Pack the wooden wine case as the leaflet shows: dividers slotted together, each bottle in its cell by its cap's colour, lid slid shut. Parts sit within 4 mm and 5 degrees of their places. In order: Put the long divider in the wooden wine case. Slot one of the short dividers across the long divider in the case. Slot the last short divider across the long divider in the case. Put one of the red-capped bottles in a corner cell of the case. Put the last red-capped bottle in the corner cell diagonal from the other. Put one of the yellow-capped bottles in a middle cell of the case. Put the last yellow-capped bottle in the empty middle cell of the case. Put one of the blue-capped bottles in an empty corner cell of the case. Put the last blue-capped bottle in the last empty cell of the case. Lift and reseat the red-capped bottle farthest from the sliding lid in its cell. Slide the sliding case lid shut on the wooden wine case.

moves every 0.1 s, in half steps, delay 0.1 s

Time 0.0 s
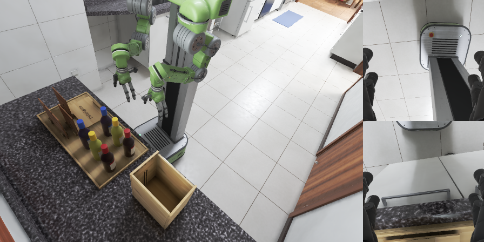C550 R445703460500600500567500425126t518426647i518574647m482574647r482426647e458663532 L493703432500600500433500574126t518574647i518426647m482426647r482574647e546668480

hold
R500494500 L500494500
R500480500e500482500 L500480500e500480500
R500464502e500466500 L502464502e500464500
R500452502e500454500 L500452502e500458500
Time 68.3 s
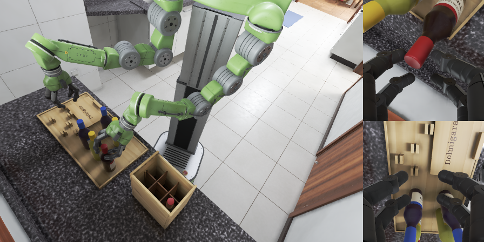C550 R396668399500600500559499581038t519473646i518527647m482527647r482473647e458629440 L451670341447580472584544468028t519515646i518470647m482482646r482517646e542654399

Lt500495500m500504500r500495500
Lt499500500m500504500r500495500
Lt500501500m500504500r500495500
Lm500504500r500495500
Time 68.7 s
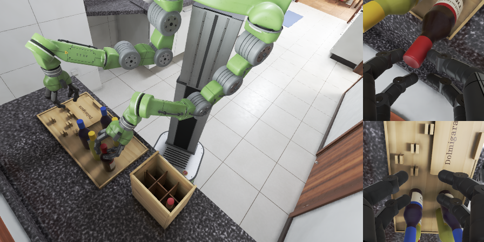C550 R396668399500600500559499581038t519473646i518527647m482527647r482473647e458629440 L451670341447580472584544468026t518511647i518469647m482486646r482511647e542654399

Lm500505500r500495500
Lm500505500r500495500
Lm500505500
Lm500505500
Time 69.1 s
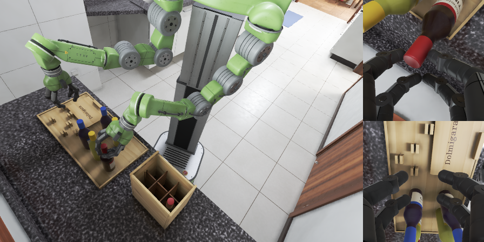C550 R396668399500600500559499581038t519473646i518527647m482527647r482473647e458629440 L451670341447580472584544468027t519512647i518469647m482491647r482506647e542654399

Lt500492497i500513497m500510495r500489495
Lt500483492i500526491m500522487r500477486
Lt500486493i500521493m500518489r500480488
Lt500486494i500521494m500519490r500479489
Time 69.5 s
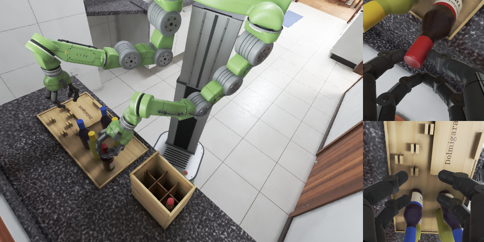C550 R396668399500600500559499581038t519473646i518527647m482527647r482473647e458629440 L451670341447580472584544468022t519510646i518472646m482494646r482504646e542654399

Lt500484493i500525492m500522488r500477487
Lt500484492i500526491m500523487r500476486
Lm500524487
Lt500482491i500528490m500525485r500474484
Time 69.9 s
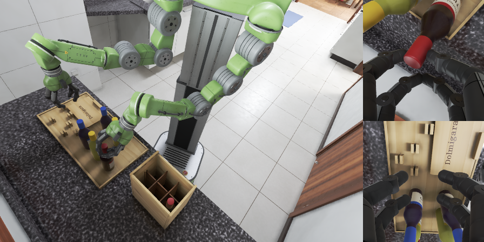C550 R396668399500600500559499581038t519473646i518527647m482527647r482473647e458629440 L451670341447580472584544468021t519510646i518472646m482494646r482504646e542654399

Li500529489m500526484r500473483
Li500530489
Lt500481490m500527484r500472482
L504492501i500531488m500528483r500471481
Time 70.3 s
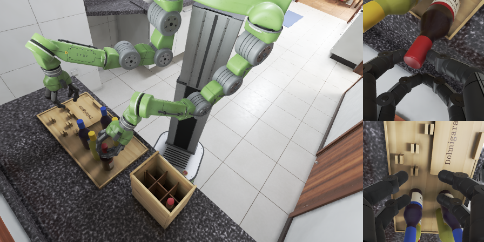C550 R396668399500600500559499581038t519473646i518527647m482527647r482473647e458629440 L451670341447580471584544468021t519510646i518473646m482494646r482504646e542654399

L504472499500502500500t500480490i500532488
L508448492500506500500t500478488i500533486m500530481r500469479
L513422480500512500500t500476486i500534485m500532479r500467477
L521408470500520500500
